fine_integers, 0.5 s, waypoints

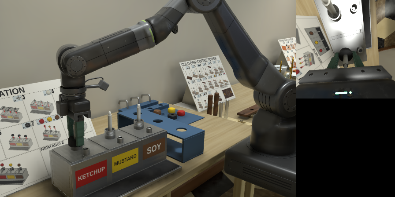R 407 535 149, 0 0 -100, -98 21 0, 43. Base. Camera -300 997 503, 66 -70 -28, -73 -69 1
40729,53495,14859,-19759,24404,5,4287,0,0,0

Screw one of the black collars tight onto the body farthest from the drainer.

40690,53481,14673,-19696,24467,-3,5787,2,-2,0
